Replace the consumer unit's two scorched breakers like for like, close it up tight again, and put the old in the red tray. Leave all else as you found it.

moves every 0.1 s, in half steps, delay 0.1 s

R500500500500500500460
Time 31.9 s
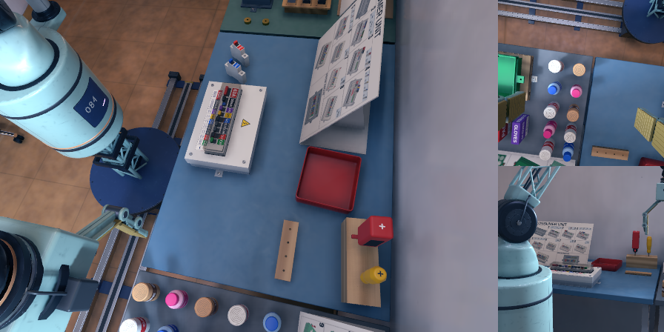C566 R433630250500600500519500598176e379468322

R515500505500494500460
R539500511500484500460
R566500515500474500500
R583500519500466500460
R590498523500464500460
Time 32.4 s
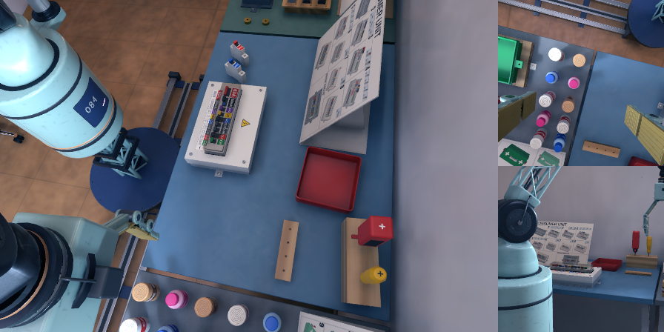C566 R442630252500600500506500600143e383470323

R593498524499464498460
R590498523499464498460
R590500523501462497460
R590498523501462497473
R592500522501462497500
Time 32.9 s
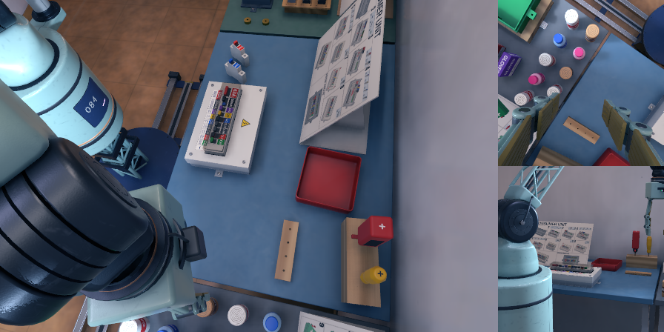C566 R468629259499600500468499595066e399477325

R592498522499464498500
R592500522499464496500
R592500522500462496500
R590500523500462496500
R590500523501464497500
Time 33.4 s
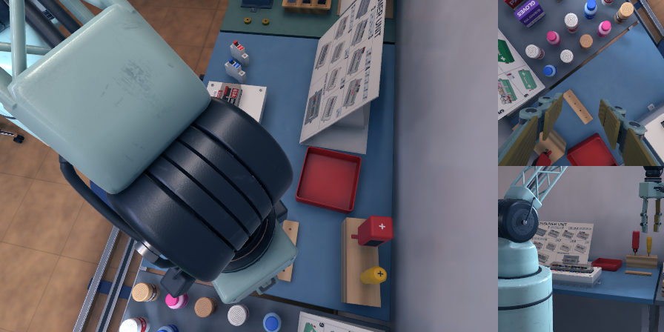C566 R490629264499600500441499581066e410483327

R593498524501464497500
R592498520499464496500
R590500523499462496500
R590498523500462496500
R592498522500464496500
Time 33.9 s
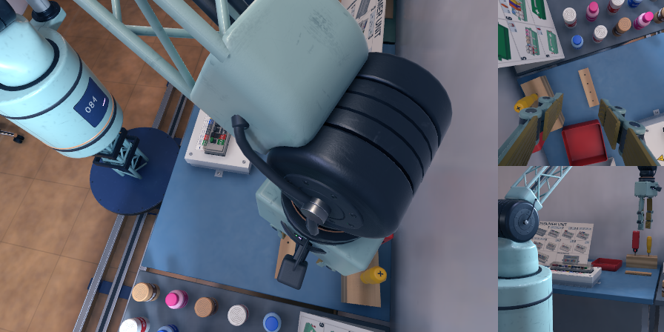C566 R514628270499600500417499556066e424493329

R592496520501464497500
R592496522499462498500
R592498522499464496500
R590498523500464496500
R576502518500468496500
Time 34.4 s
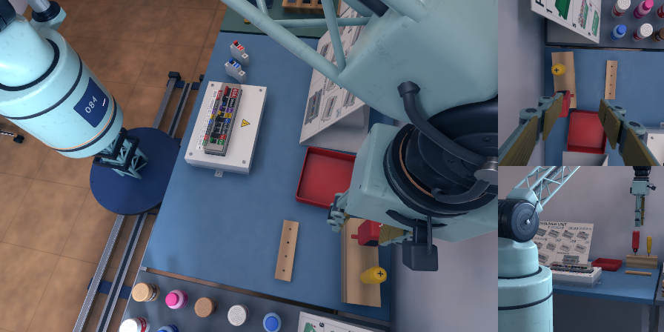C566 R537627276498600500404499526066e439507331

R559516513501476497500
R535520508499486496500
R518518502
R502510499
hold
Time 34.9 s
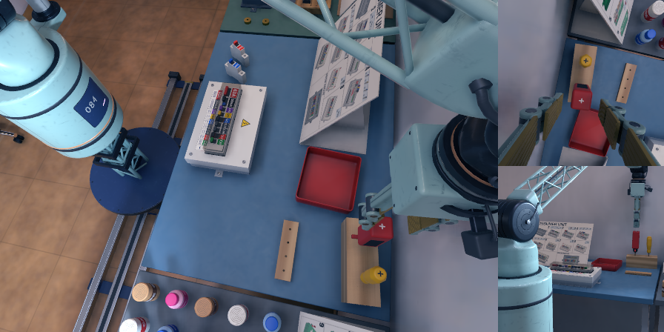C566 R548630278499600500401499511066e447518332

R500500500
hold
R500502500
hold
hold
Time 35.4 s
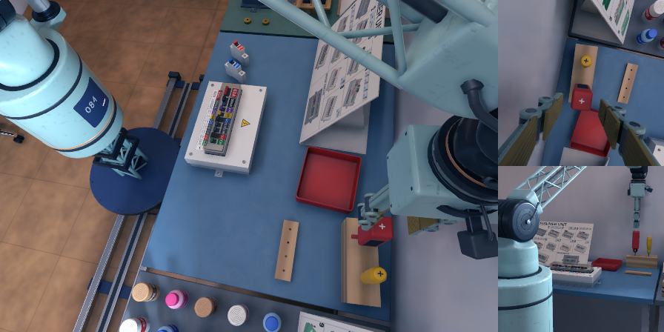C566 R548630278500600500401500511066e447517332

hold
R497500499
hold
hold
hold
R503532501
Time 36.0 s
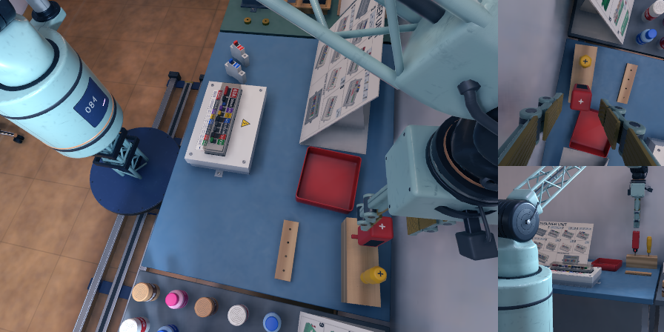C566 R548630278500600500401500511066e446517332

R503566501501500502500
R501600502
R500608500
R498610501
R500610500
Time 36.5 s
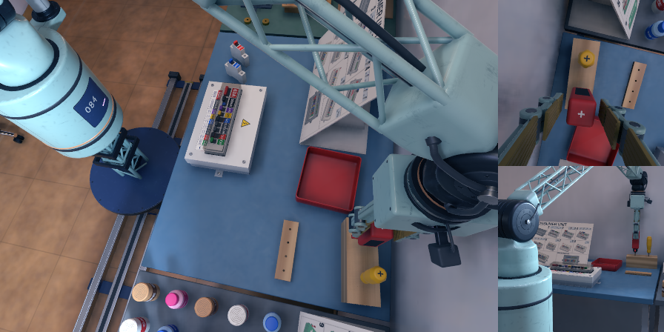C566 R548650278499600500401499511066e450525330

R498588501
R500560500
R508530499
R517510500
R521500498
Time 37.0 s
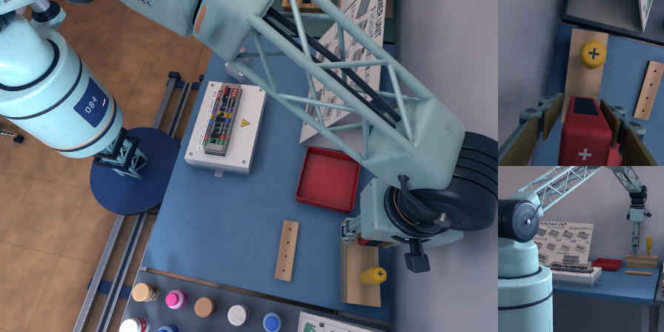C566 R550667278499600500401499511066e455535328

R517502500
hold
R502498499
R491486499
R481474501
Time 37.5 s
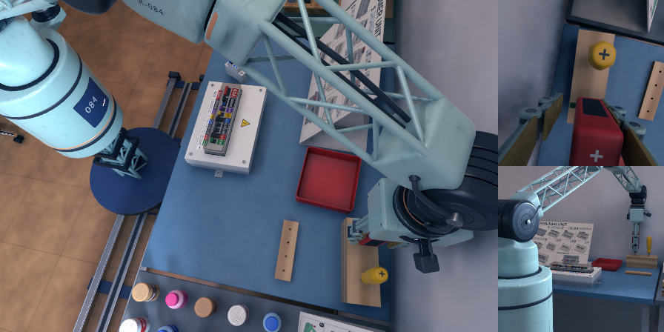C566 R551667278499600500401499511066e455536328

R482462503
R488462503
R494476500
hold
hold
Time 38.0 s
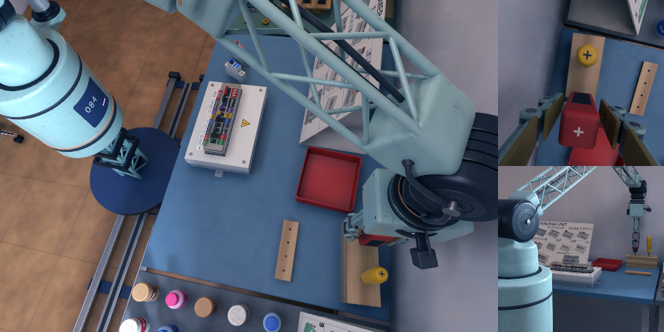C566 R548660278500600500401500511066e452529329

hold
hold
hold
R503500501
hold
hold
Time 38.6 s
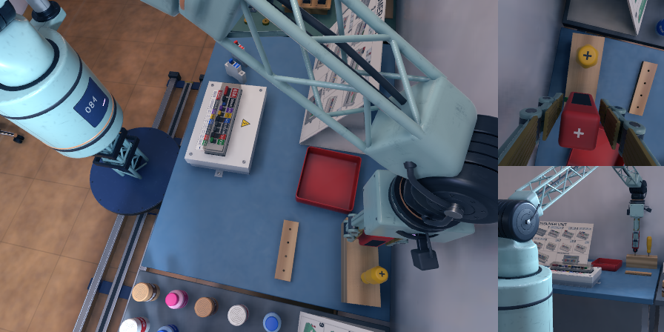C566 R548660279499600500401499511066e453530329

hold
R500500500502500499467
hold
hold
hold
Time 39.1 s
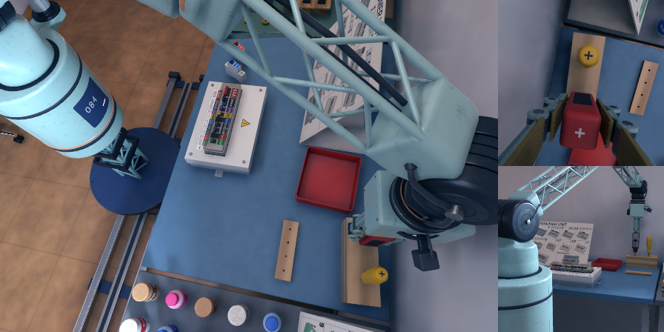C566 R548660279500600501401500511042e452530329

hold
hold
R500496500
R500474500
R500444500
R500414500
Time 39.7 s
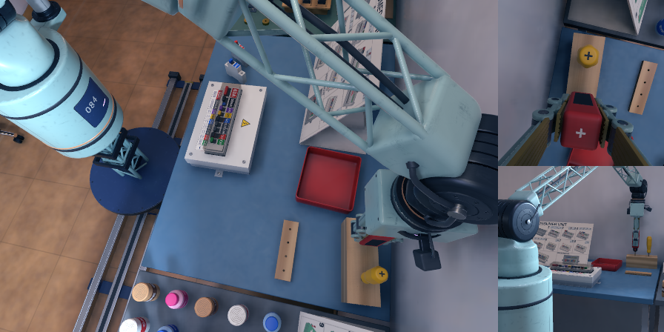C566 R549657279500600501401500511041e452529329

R500406500
R500420500
R500440500
R500466500
R500482500
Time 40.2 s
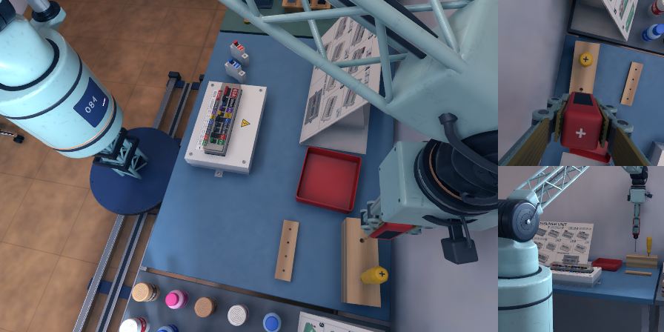C566 R548638279500600501401500511041e448521331

hold
hold
hold
R484482513
R465466526
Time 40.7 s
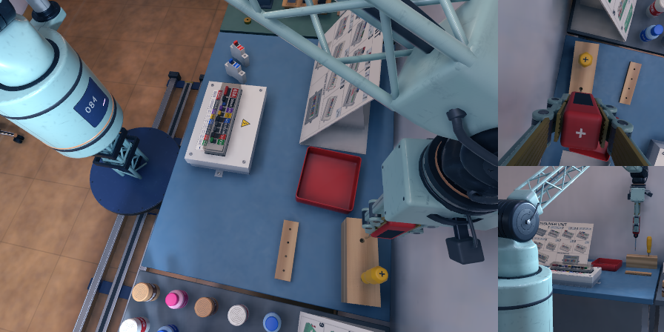C566 R548637279500600501401499511041e448521331

R438466546497502499500
R419484562
R407496571501504502500
R407492571
R409494570504502505500
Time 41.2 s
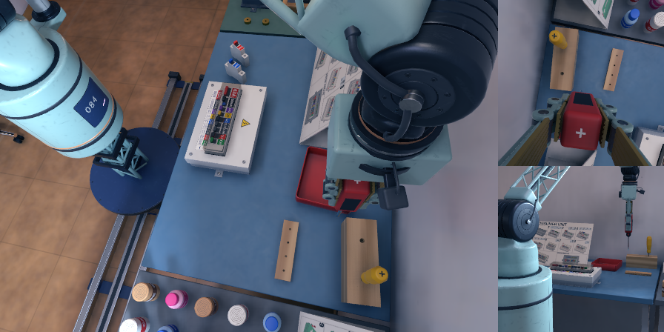C566 R528632294503600498401503513041e432493343

R409498570505502507500
R409496570504504505500
R409496570504504505500
R409496570
R411498569502502506500
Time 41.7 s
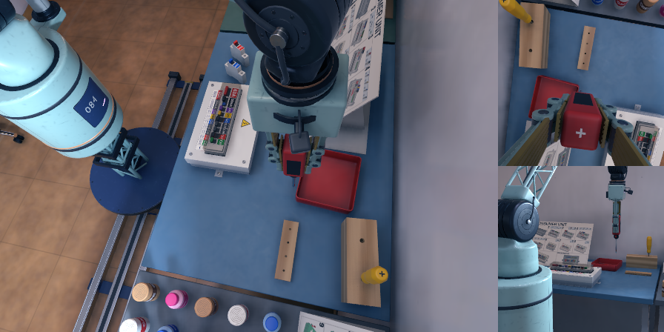C566 R504632313502600499401502516041e417476353

R411496569502504506500
R410498567
R411504565504502505500
R422514558504502505500
R448530542
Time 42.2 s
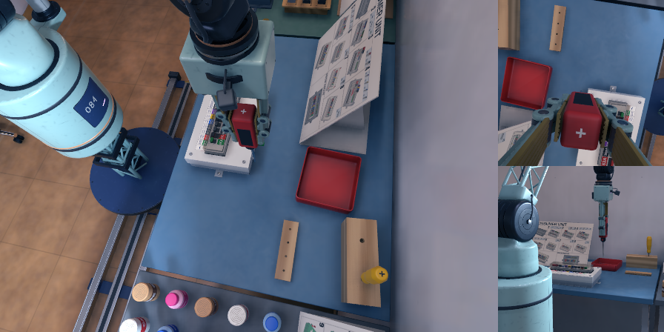C566 R481634330502600499402502518041e404465363

R474544521
R492540507
R498522501
hold
R502500499499502498500
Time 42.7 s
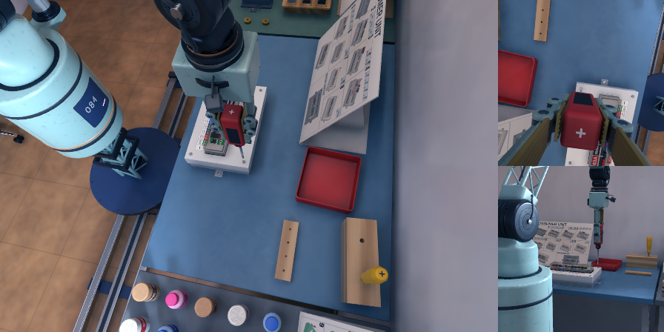C566 R478641333500600501402500518041e408467362

hold
R500498500
R500500500
R497510499
R497520497
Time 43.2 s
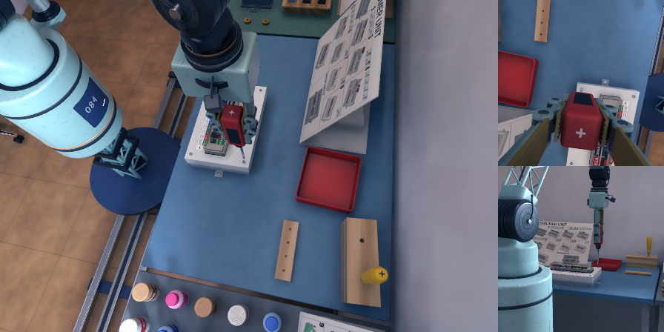C566 R478642333500600500402500519041e408467362

R497520497
R498514501
R498512501
R500512500
R500510500
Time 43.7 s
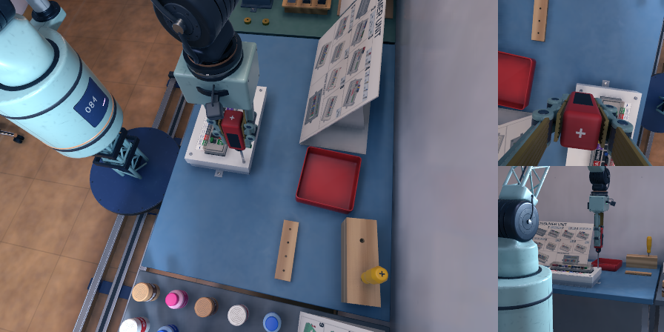C566 R477646332500600500402500519041e410469361

R500512500
hold
hold
hold
hold
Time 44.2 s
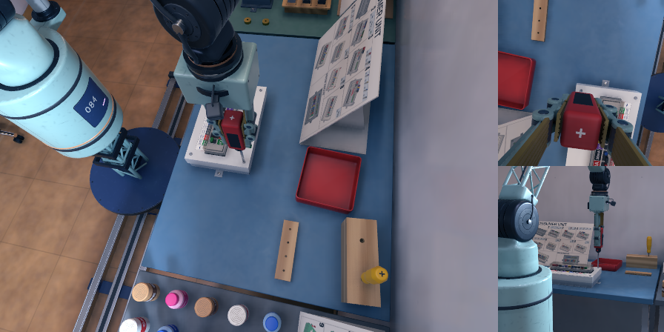C566 R477646332500600501402500519041e410469361

hold
hold
hold
hold
R500512500
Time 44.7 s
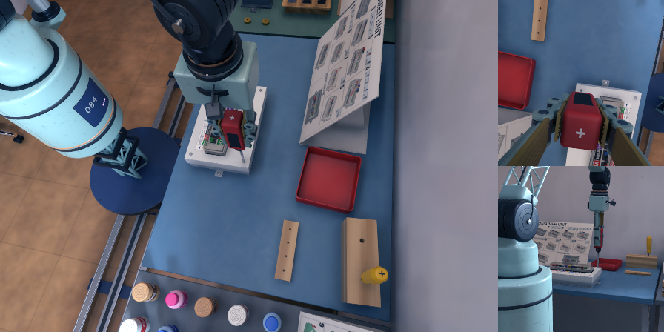C566 R477646332500600501402500519041e410469361

hold
hold
hold
hold
hold
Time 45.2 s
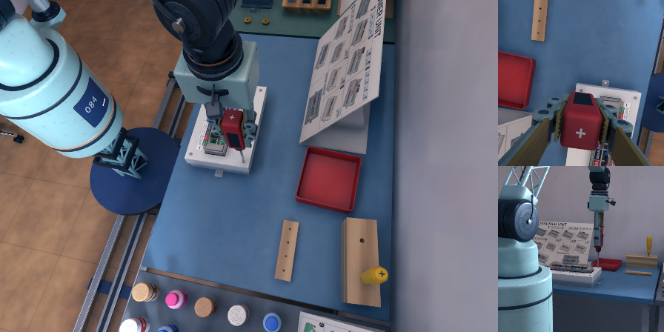C566 R477646332500600501402500519041e410469361

hold
R500514500
hold
R500514500
hold
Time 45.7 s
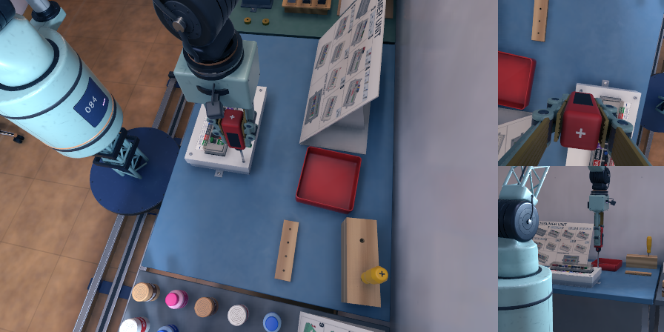C566 R477645332500600501402500519041e410469361

hold
R500514500
hold
hold
R498512501
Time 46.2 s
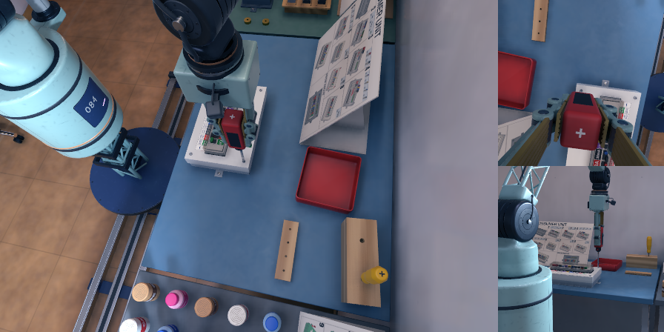C566 R477645332500600500402500519041e410468361

hold
hold
hold
hold
hold
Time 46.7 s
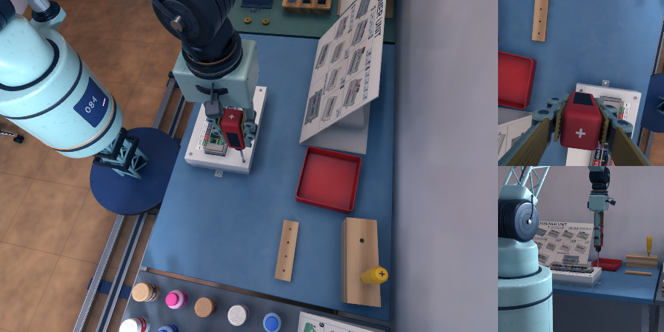C566 R477645332500600500402500519041e409468361

R500504500
R498492501
R492476501
R478462500
R448468499
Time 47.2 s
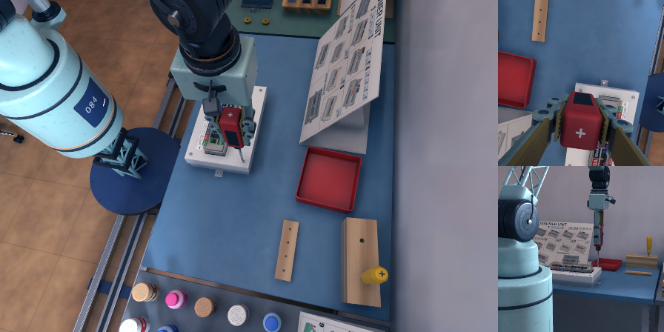C566 R475641333500600500402500519041e406466362

R418484500
R401492504
R396494513
R400496524
R407500532
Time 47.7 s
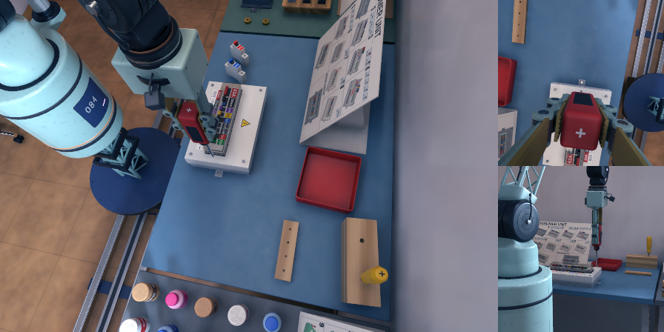C566 R451639335502600500402502519041e390457364

R424502532
R445508524
R471508514
R490510506
hold
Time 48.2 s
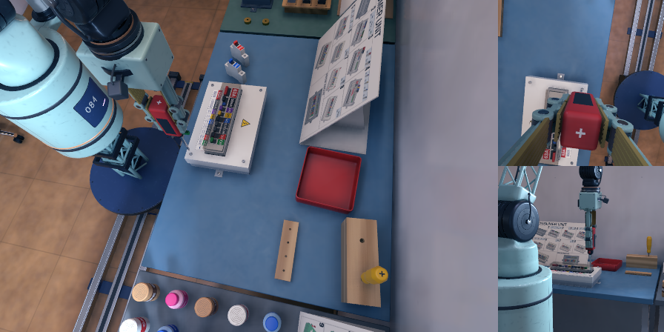C566 R439641340501600500402501519041e385454367

hold
hold
hold
R499510498
R499520496
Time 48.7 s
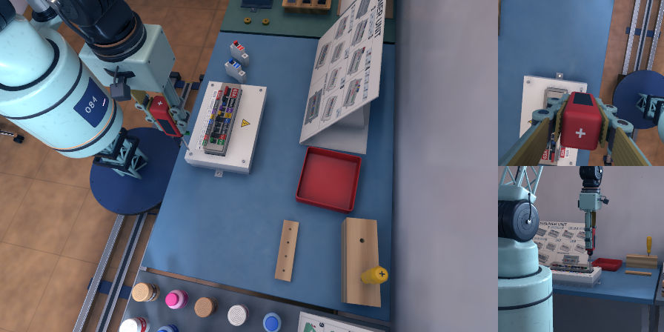C566 R439642340500600500402500519041e387455366

R499524496
R499516498
R500512500
R500508500
R500510500
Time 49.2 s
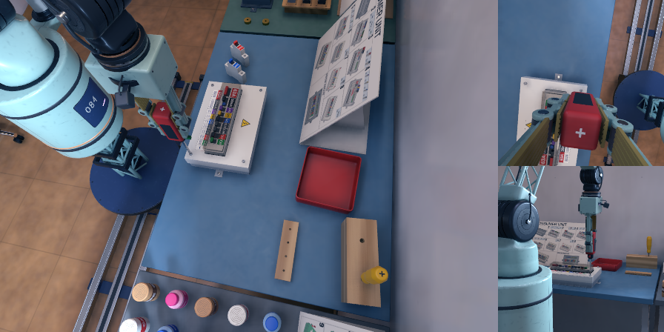C566 R439646340500600500402500519042e390457364

hold
hold
hold
hold
hold
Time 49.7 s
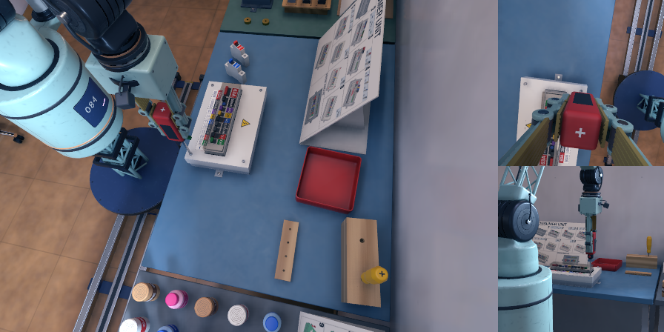C566 R439646340500600500402500519042e390457364

hold
hold
hold
hold
hold
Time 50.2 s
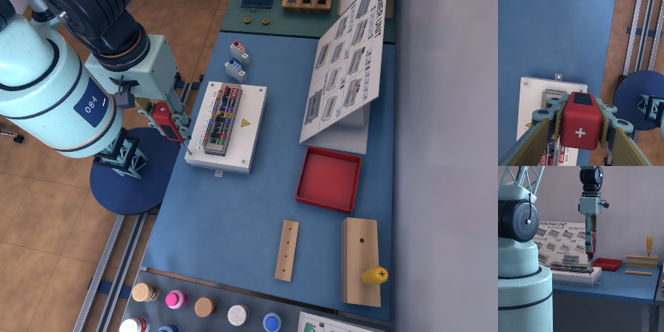C566 R439646340500600500402500519042e390457364

hold
hold
hold
hold
hold
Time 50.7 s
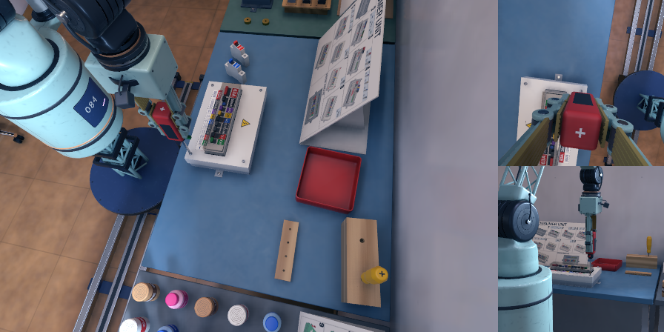C566 R439646340500600500402500519042e390457364

hold
hold
R500510500
hold
hold
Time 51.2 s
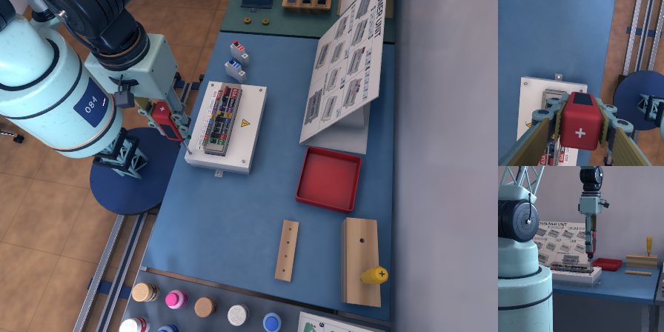C566 R439646340500600500402500519042e390457364

hold
hold
hold
R501510502
hold
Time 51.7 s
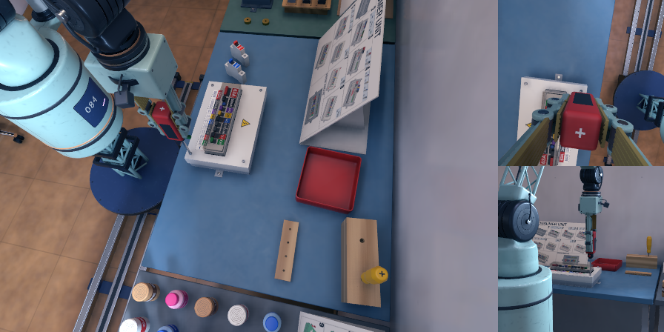C566 R439645340500600500402500519042e390457364

hold
hold
hold
R498510501
hold
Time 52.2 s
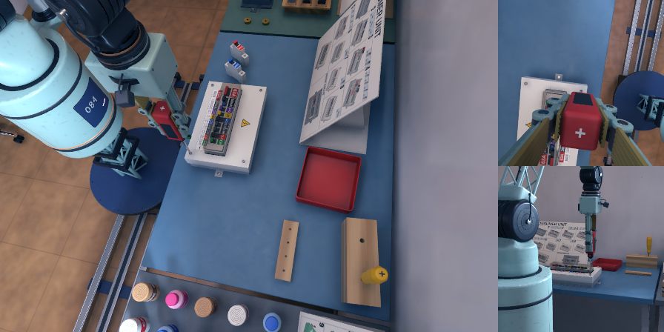C566 R439645340500600500402500519041e390456365

hold
hold
hold
hold
R500502500
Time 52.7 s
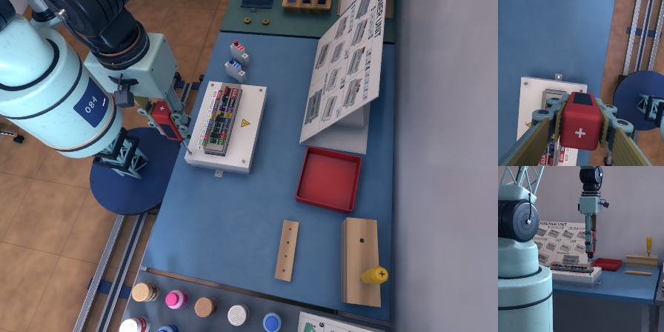C566 R439645340500600500402500519041e389456365

R501492502
R501476508
R504462522
R509470550
R516486580
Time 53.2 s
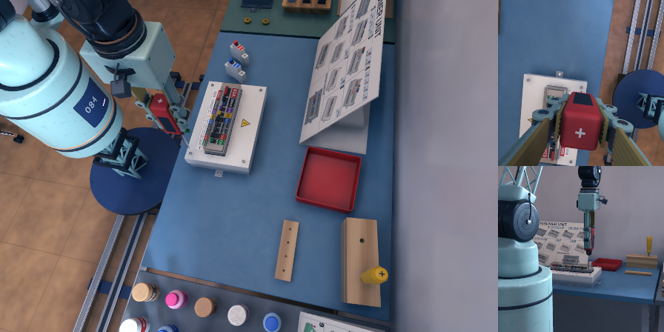C566 R440640345500600500402500519041e385454370

R520498600
R519498604
R520498606
R520498606
R520496606
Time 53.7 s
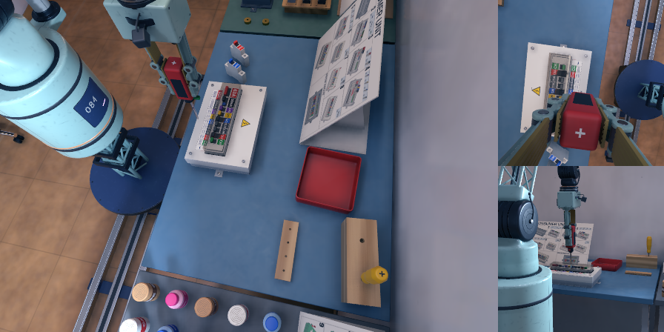C566 R445640371500600498402500519041e388453385

R519496604
R519496604
R519498598
R514502580
R510506558
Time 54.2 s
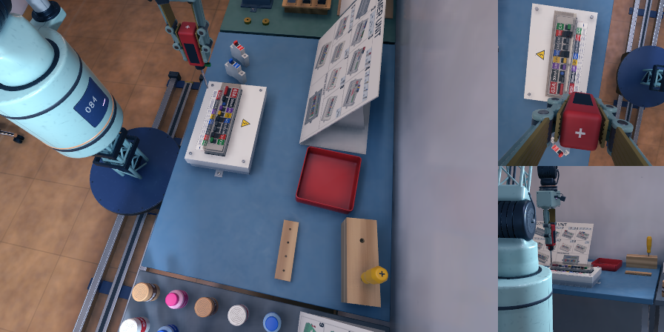C566 R450639395500600498402500519041e390453396

R506508532
R503508512
hold
hold
R500498500
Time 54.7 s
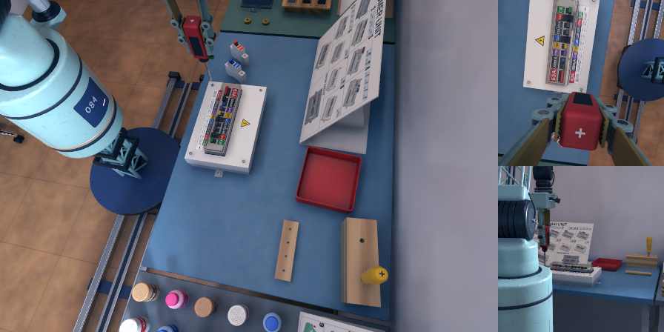C566 R451641400500600500402500519041e392454399

hold
R500500500
R500510500
R500522500499498498500
R500524500
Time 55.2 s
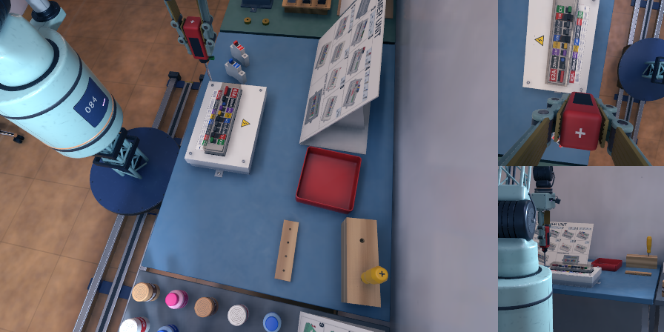C566 R451643400500600500402500519041e393454399

R498516501
R498510501
R500510500
R500510500
hold
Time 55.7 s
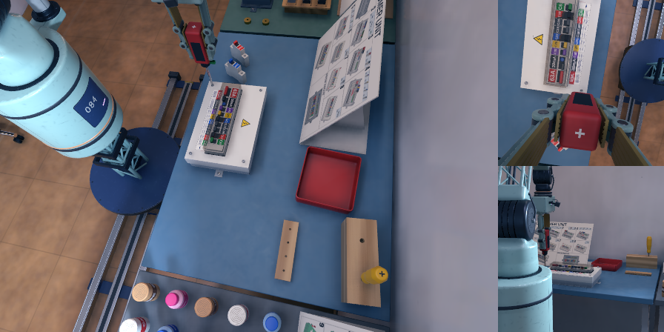C566 R451646400501600500402501519042e397456399

hold
hold
hold
hold
hold
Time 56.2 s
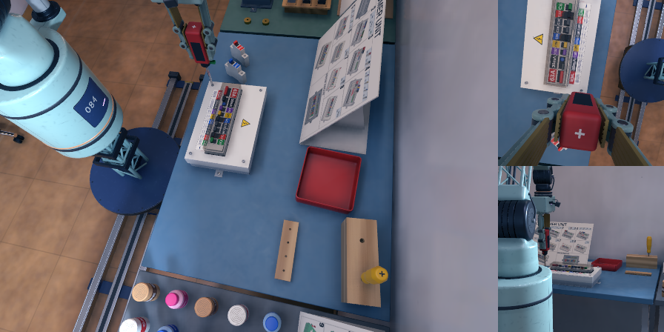C566 R451646400501600500402501518042e397456399

hold
R500510500
hold
R500510500
hold
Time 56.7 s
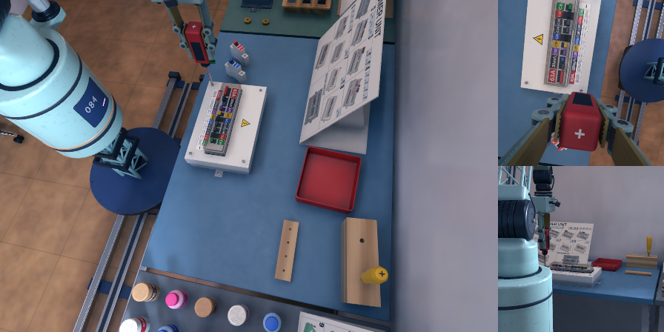C566 R451646400501600500402501518042e397456399

hold
hold
hold
R500510500
hold
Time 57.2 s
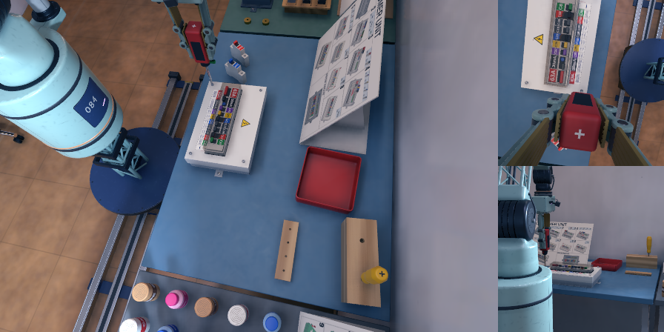C566 R451646400501600500402501518042e396456399

hold
hold
hold
R500510500
hold
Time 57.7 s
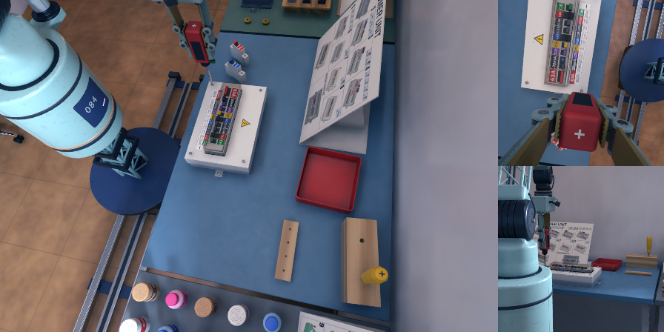C566 R451646400501600500402501518042e396456399

hold
hold
hold
R498510501
hold
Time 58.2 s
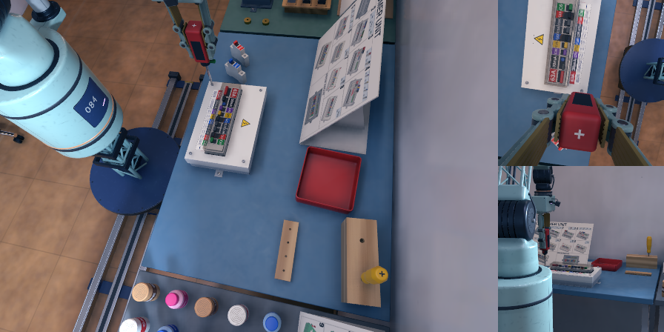C566 R451645400501600500402501518041e396456399

hold
hold
R498502501
R500492500
R506476500
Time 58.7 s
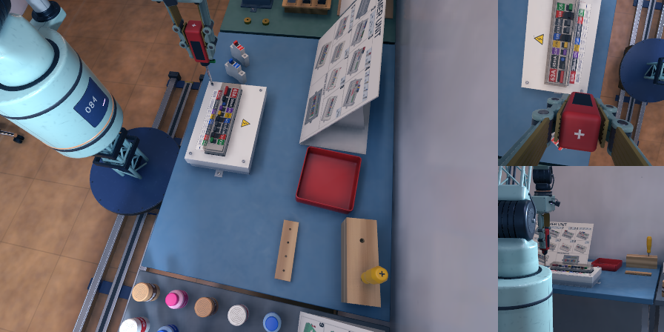C566 R451645401501600500402501518041e396456399

R520462501
R553468503
R584484501
R602496497
R605496489
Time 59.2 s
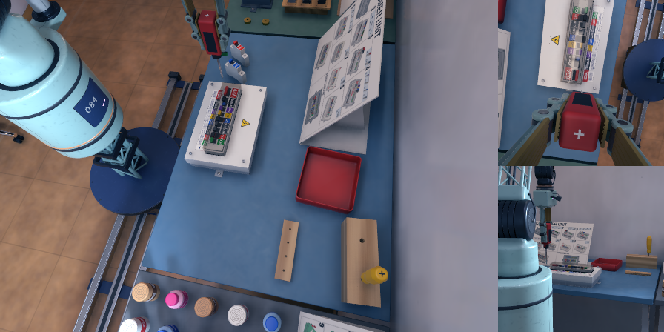C566 R463639401500600500402500518041e396456399

R603498477
R595502467
R576504468
R554506474
R530508484
